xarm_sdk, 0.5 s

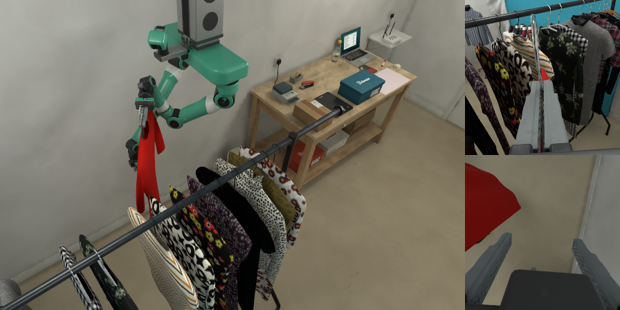R 379 -119 982, 0 0 -100, 0 -100 0, 80. L 407 135 1577, 57 79 -21, 81 -59 -1, 3. Base. Camera 842 1212 2557, -47 -51 -72, -78 63 6
right.set_servo_cartesian([379.1, -118.8, 982.1, 180.0, 0.1, 0.0])
right.set_gripper_position(850)
left.set_servo_cartesian([406.8, 135.5, 1576.5, -178.3, -77.8, 52.4])
left.set_gripper_position(28)
base.move(0.0, 0.0, 0.0)

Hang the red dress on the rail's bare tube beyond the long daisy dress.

right.set_servo_cartesian([379.2, -118.7, 982.0, 180.0, 0.0, 0.0])
left.set_servo_cartesian([406.7, 135.5, 1577.1, -178.2, -77.8, 52.3])
left.set_gripper_position(0)
base.move(-160.7, -1.1, 0.1)
